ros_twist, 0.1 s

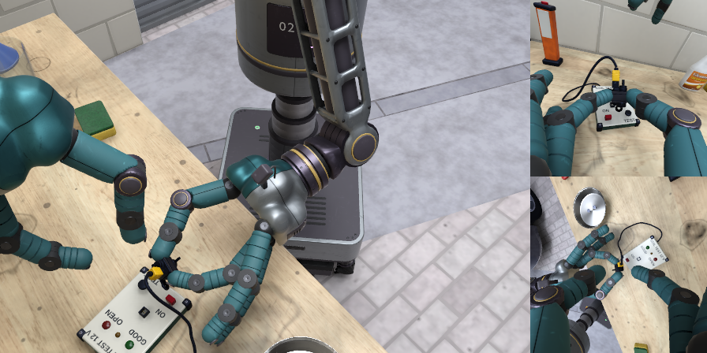R 888 -210 1182, 7 37 -92, 38 -87 -32, 46, tips 0 -38 231, 37 164 207, 0 36 235, -37 164 207. L 825 -158 1018, 63 -75 -21, -71 -66 23, 20, tips 0 27 231, 37 -124 232, 0 -21 234, -37 -124 232. Camera 1172 17 1682, -62 -6 -78, -9 100 0

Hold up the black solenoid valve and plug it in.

right_twist: {linear: {x: 0.006, y: 0.003, z: -0.003}, angular: {x: 0.00, y: 0.00, z: 0.00}}
right_gripper: {position: 0.047}
right_thumb: {thumb_x: 0.000, thumb_y: 0.000, thumb_z: 0.000}
right_index: {index_x: 0.000, index_y: 0.000, index_z: 0.000}
right_middle: {middle_x: 0.000, middle_y: 0.000, middle_z: 0.000}
right_ring: {ring_x: 0.000, ring_y: 0.000, ring_z: 0.000}
left_twist: {linear: {x: -0.061, y: -0.028, z: -0.007}, angular: {x: 0.23, y: 0.38, z: 0.47}}
left_gripper: {position: 0.005}
left_thumb: {thumb_x: 0.000, thumb_y: 0.000, thumb_z: 0.000}
left_index: {index_x: 0.000, index_y: 0.000, index_z: 0.000}
left_middle: {middle_x: 0.000, middle_y: 0.000, middle_z: 0.000}
left_ring: {ring_x: 0.000, ring_y: 0.000, ring_z: 0.000}
